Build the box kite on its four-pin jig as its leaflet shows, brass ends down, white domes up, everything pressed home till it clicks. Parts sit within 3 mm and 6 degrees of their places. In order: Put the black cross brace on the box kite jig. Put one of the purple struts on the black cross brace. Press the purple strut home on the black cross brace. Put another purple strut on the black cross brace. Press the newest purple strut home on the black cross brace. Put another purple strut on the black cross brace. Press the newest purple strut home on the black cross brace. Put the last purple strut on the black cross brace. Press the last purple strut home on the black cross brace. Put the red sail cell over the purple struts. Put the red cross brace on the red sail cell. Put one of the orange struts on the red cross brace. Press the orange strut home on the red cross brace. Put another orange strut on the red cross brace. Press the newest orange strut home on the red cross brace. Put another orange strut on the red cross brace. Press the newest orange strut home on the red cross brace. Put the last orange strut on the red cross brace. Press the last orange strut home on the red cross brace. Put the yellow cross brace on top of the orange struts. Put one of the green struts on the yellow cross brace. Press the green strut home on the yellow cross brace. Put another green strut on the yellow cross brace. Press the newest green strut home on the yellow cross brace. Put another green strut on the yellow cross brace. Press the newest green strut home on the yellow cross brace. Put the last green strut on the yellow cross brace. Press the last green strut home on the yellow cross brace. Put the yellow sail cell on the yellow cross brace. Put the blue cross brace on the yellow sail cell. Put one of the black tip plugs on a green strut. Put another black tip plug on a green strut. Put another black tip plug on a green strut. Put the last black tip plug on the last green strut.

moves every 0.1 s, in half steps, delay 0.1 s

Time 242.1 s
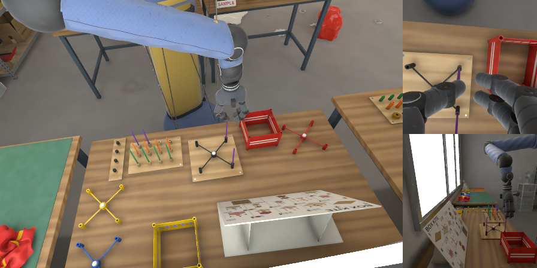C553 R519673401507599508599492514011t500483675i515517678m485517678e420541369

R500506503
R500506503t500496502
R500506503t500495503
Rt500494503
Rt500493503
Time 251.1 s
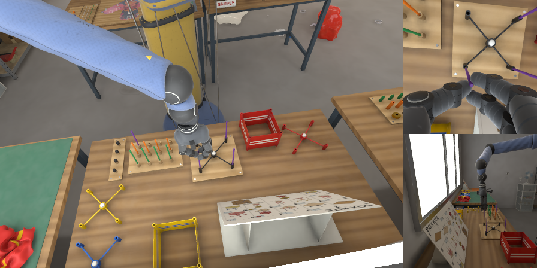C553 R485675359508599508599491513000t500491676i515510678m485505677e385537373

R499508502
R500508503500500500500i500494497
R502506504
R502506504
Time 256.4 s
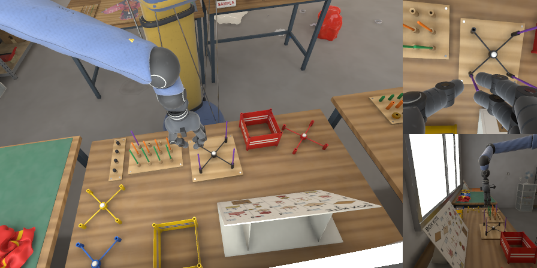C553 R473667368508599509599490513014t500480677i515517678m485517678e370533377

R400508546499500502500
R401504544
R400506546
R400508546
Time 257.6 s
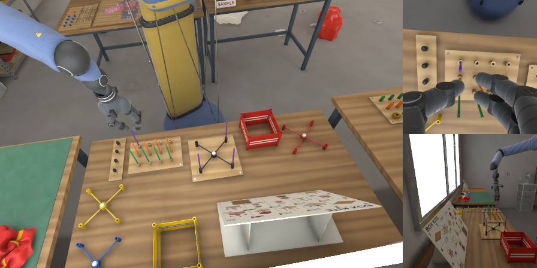C553 R412673394508599507599491513014t500481677i515517678m485517678e316534413

R491508505
hold
hold
hold
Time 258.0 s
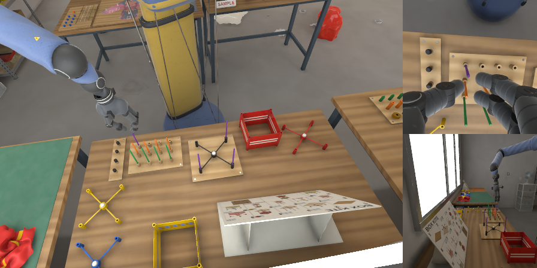C553 R410675394507599507599492513014t500481677i515517678m485517678e315534414

hold
R500512503
R499528504
R499534504
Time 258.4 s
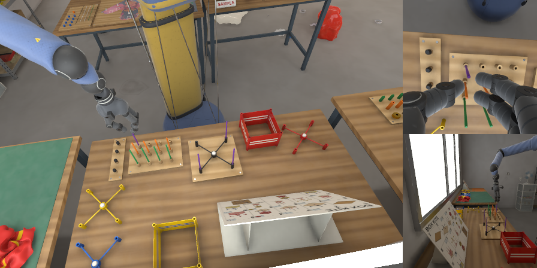C553 R410679394507599508599492513014t500481677i515517678m485517678e316535413

R500532503
R500528503
R500524503
R500512503
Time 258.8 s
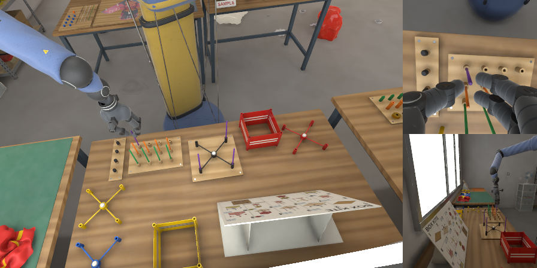C553 R410685394507599508599492513014t500481677i515517678m485517678e318537410

hold
hold
Rt500505499i500496500m500497500
Rt500506499m500496500
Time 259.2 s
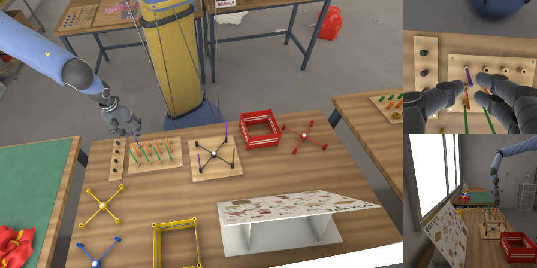C553 R410685394507599507599492513013t500481677i515517678m485517678e318537410

R503496502i500495500m500496500
Rt500505500i500495500m500496500
Rt500504500i500495500m500496500
Rt500504500i500495500m500496500
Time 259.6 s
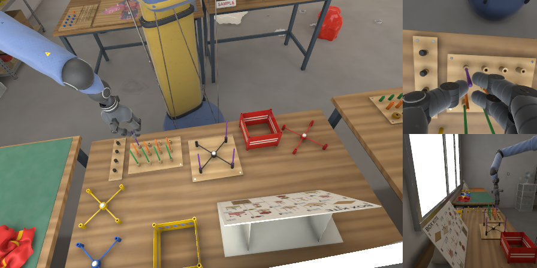C553 R411685394507599507599492513001t500488676i515511678m485512678e318537410

R500498503t500504500i500496500m500495500
Rt500501500i500499500m500500499
Rt500503498i500497498m500499499
Rt500505497i500495497m500498498
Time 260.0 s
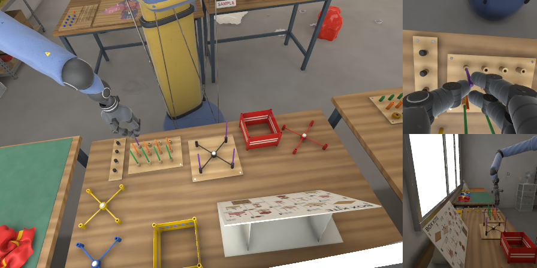C553 R410685394507599507599492513000t500490676i515510678m485509677e318537410

Rm500498499
Ri500495498m500498499
Rt500504499
Rm500499500
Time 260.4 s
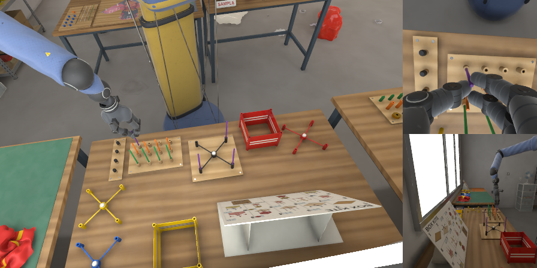C553 R410685394507599507599492513000t500491676i515510678m485507676e318537410

R500494503
R500478503
R502460501e488488511
R504446501e484482513
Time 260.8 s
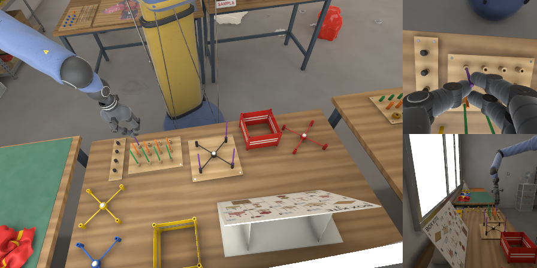C553 R410681394507599507599492513000t500491676i515510678m485507676e317536412

R513438503e490484510
R537430504
R563426504
R578426501
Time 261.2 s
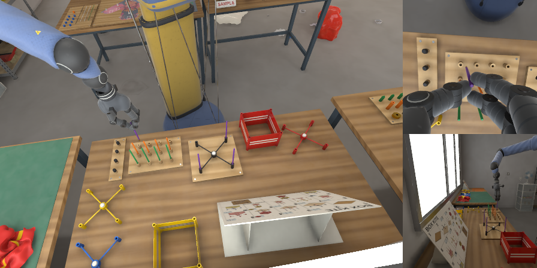C553 R418667394508599507599491513000t500491676i515510678m485507676e318533410

R581428501
R583434502
R589444504e566480443
R597466503
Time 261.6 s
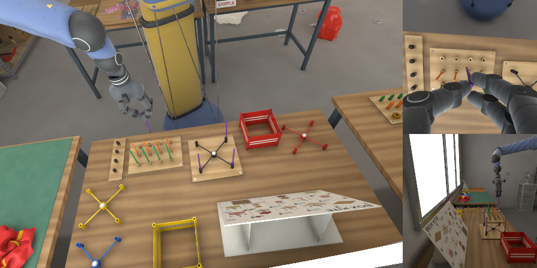C553 R436654394507599507599492513000t500491676i515510678m485507676e330529399

R606490502
R606512502
R604526501e601508440
R594542504
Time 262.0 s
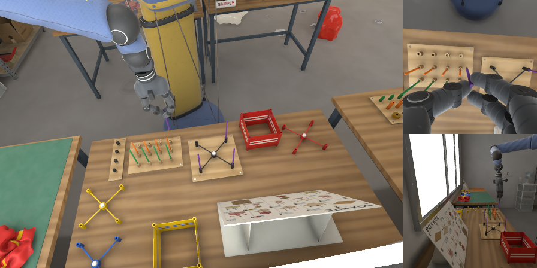C553 R458656394507599508599492513000t500491676i515510678m485507676e353530384

R590550503
R584554503498500499500
R577554503
R554548502
